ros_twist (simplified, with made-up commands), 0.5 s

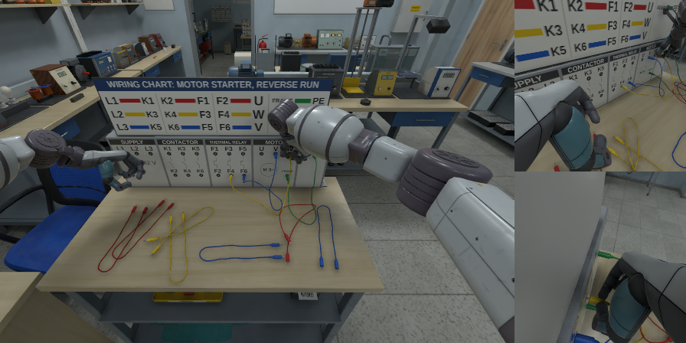R 920 -138 992, 35 28 -90, -11 -94 -34, 0, tips 24 43 133, 27 69 136, 9 56 79. L 733 422 1023, -16 -47 -87, -94 34 -1, 13, tips 24 -35 133, 26 -82 136, 8 -54 93. Base. Head 0 38. Camera 161 0 1520, 79 0 -62, 0 -100 0

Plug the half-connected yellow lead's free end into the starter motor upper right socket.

right_twist: {linear: {x: 0.020, y: -0.003, z: 0.005}, angular: {x: 0.00, y: -0.09, z: -0.03}}
right_gripper: {position: 0.000}
right_thumb: {thumb_x: 0.003, thumb_y: 0.023, thumb_z: -0.013}
right_index: {index_x: 0.005, index_y: -0.018, index_z: -0.015}
right_middle: {middle_x: 0.000, middle_y: 0.000, middle_z: 0.000}
left_twist: {linear: {x: 0.000, y: 0.000, z: 0.000}, angular: {x: 0.00, y: 0.00, z: 0.00}}
left_gripper: {position: 0.013}
left_thumb: {thumb_x: 0.000, thumb_y: 0.000, thumb_z: 0.000}
left_index: {index_x: 0.000, index_y: 0.000, index_z: 0.000}
left_middle: {middle_x: 0.000, middle_y: 0.000, middle_z: 0.000}
cmd_vel: {linear: {x: 0.000, y: 0.000}, angular: {z: 0.000}}
head: {pan: 0.00, tilt: 0.00}
